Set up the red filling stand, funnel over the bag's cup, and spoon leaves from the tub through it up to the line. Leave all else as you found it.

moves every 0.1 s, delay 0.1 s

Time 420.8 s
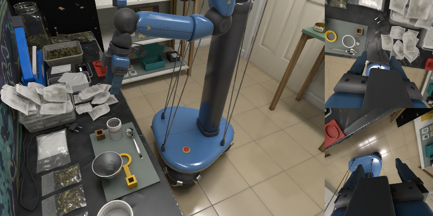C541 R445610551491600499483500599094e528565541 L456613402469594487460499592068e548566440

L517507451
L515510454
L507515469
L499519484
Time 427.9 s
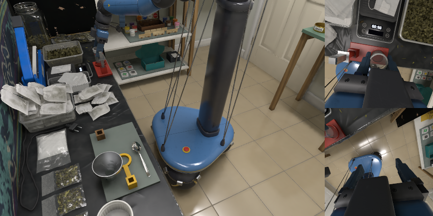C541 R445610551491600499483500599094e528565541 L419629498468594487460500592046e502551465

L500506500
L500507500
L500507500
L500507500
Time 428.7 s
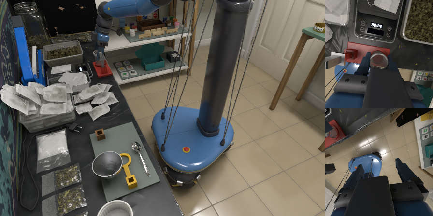C541 R445610551491600499483500599094e528565541 L418634499468594487460500592046e500549467

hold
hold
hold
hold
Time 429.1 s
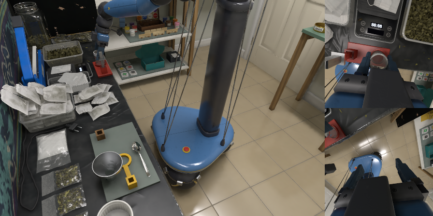C541 R445610551491600499483500599094e528565541 L418634499468594486460500592046e499549467

hold
L500499500
hold
hold
L500489500
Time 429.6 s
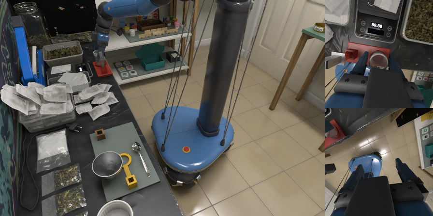C541 R445610551491600499483500599094e528565541 L418634499469594486460500592060e499549467

L500477500
L500464499
L501454499
L502450495
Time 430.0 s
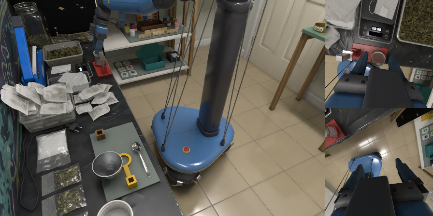C541 R445610551491600499483500599094e528565541 L418622498468594486460500592060e503552465

L505454488
L511472472
L517492457500500499497
L521502449
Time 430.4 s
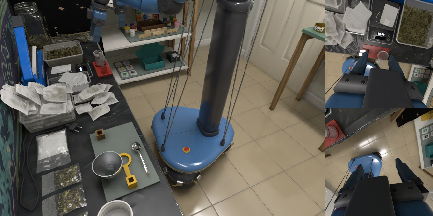C541 R445610551491600499483500599094e528565541 L422606490468594486460500592060e508556460

L522504448
L521504449
L520504450
L520504450
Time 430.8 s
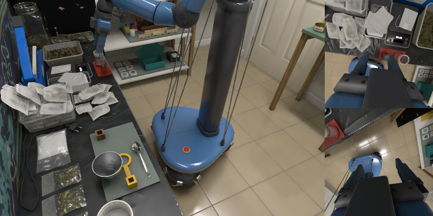C541 R445610551491600499483500599094e528565541 L431608467469594487460500592057e521563448

L521504450
L521504449499499500497
L521504449
L520504450
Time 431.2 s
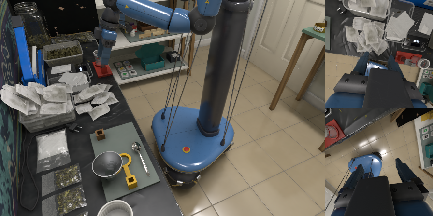C541 R445610551491600499483500599094e528565541 L440610445469594486460500591057e535566440

L520504450500500500500
L521503450
L521503450
L520504450
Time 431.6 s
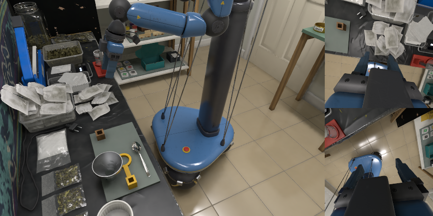C541 R445610551491600499483500599094e528565541 L449611423469594487460499592054e545566438

L520504450
L520503450499500500497
L521504450
L520504450
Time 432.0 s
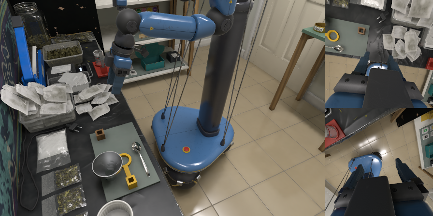C541 R445610551491600499483500599094e528565541 L458613401469594487460500592054e549566440

L520503449
L520503449500499500496
L520504450
L520504449
